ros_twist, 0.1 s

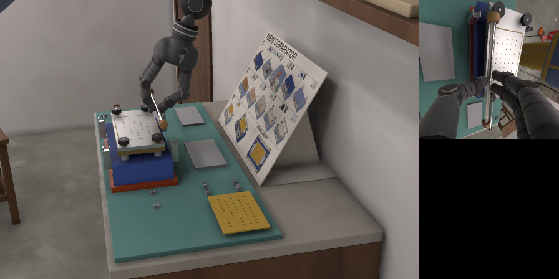R 678 62 150, -40 -2 -92, -92 -5 40, 5, tips 0 -14 176, 15 13 177, -15 13 178. Base. Camera 577 -1286 650, 15 90 -41, 98 -18 -2

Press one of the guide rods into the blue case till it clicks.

twist: {linear: {x: 0.061, y: -0.104, z: -0.036}, angular: {x: 0.01, y: 0.20, z: -0.02}}
gripper: {position: 0.000}
thumb: {thumb_x: 0.000, thumb_y: 0.000, thumb_z: 0.000}
index: {index_x: 0.000, index_y: 0.000, index_z: 0.000}
middle: {middle_x: 0.000, middle_y: 0.000, middle_z: 0.000}
cmd_vel: {linear: {x: 0.000, y: 0.000}, angular: {z: 0.00}}
